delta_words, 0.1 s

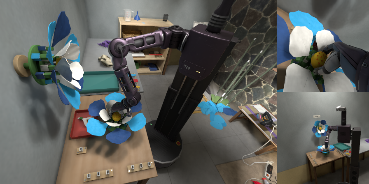R -72 667 453, 0 100 0, -98 0 18, 51, tips 13 7 105, 20 71 105, 5 71 105, -8 34 55, -18 33 50. Base. Camera 809, 7 70 71, 100 -10 0

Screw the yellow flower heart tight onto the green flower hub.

R near 1 ccw 1 close 7t500510499i500495500m500495500r500500500l500500500 B500500500
